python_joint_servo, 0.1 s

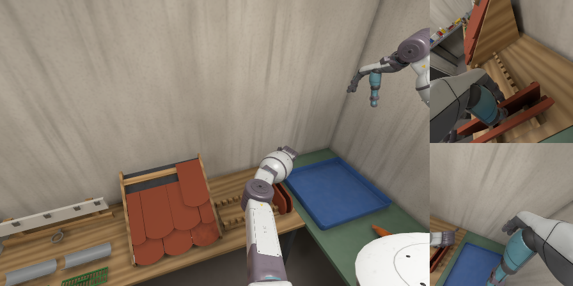R joints 121 52 -68 81 -101 98 -154, 722 -381 763, 0 0 -100, 100 0 0, 119, tips 21 -14 152, 30 130 154, 6 130 155. L joints 92 -6 -102 39 80 -96 146, 820 -91 149, 4 -23 -97, 17 -96 23, 7, tips 22 -41 153, 29 -69 154, 6 -69 154. Torso joints 555. Base. Camera -30 324 1182, 79 -7 -61, -13 -99 -5
right.servo_j([2.119, 0.902, -1.188, 1.410, -1.765, 1.706, -2.682])
right.gripper.move(0.119)
right.move_thumb(0.021, -0.014, 0.152)
right.move_index(0.030, 0.130, 0.154)
right.move_middle(0.006, 0.130, 0.155)
left.servo_j([1.599, -0.104, -1.774, 0.681, 1.394, -1.679, 2.552])
left.gripper.move(0.007)
left.move_thumb(0.022, -0.041, 0.153)
left.move_index(0.029, -0.069, 0.154)
left.move_middle(0.006, -0.069, 0.154)
torso.move(0.555)
base.move(0.000, 0.000, 0.000)

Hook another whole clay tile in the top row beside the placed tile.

right.servo_j([2.122, 0.904, -1.186, 1.414, -1.764, 1.708, -2.679])
left.servo_j([1.609, -0.061, -1.733, 0.785, 1.344, -1.699, 2.617])
left.gripper.move(0.000)
left.move_thumb(0.025, -0.069, 0.142)
left.move_index(0.029, -0.050, 0.147)
left.move_middle(0.006, -0.061, 0.150)
